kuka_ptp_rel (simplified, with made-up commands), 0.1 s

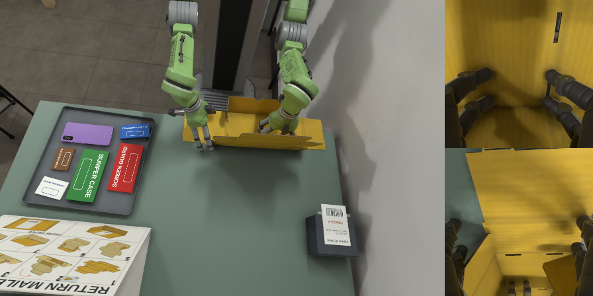R joints -6 4 55 47 67 -129 -125, 554 -65 26, 0 34 -94, -100 -3 -1, 126, tips 19 -74 147, 18 74 147, -18 74 147, -18 -75 147. L joints -3 4 44 64 126 141 40, 550 173 18, 5 -1 -100, -3 100 -1, 59, tips 18 37 146, 18 -38 147, -18 -38 146, -18 38 146. Torso joints 674. Base. Camera 976 -60 808, -41 6 -91, -7 99 10

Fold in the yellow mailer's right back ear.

R: PTP_REL {A1 -0.61, A2 -3.70, A3 2.29, A4 2.07, A5 0.28, A6 -1.05, A7 1.48}
L: PTP_REL {A1 0.04, A2 0.06, A3 -0.05, A4 -0.05, A5 0.06, A6 -0.05, A7 0.01}
L: GRIP(78.6)
